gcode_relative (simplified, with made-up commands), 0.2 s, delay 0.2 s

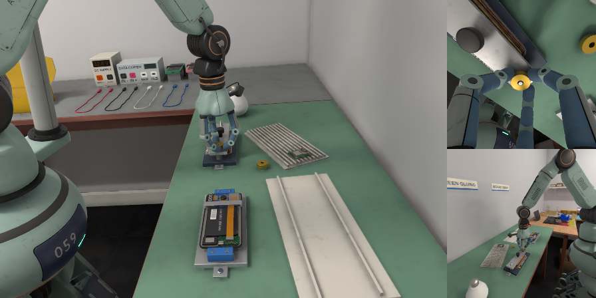R 312 303 53, 0 0 -100, 48 -87 0, 22, tips 0 -20 147, 16 9 146, -7 17 144. Base. Camera 531 -440 430, -24 86 -45, 97 23 -8

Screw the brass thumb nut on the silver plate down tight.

G91 G1 X0.1 Y-0.2 Z-0.7 A0.0 B0.0 C-23.1 S7.4
M100 (middle) -1.0 0.0 0.4
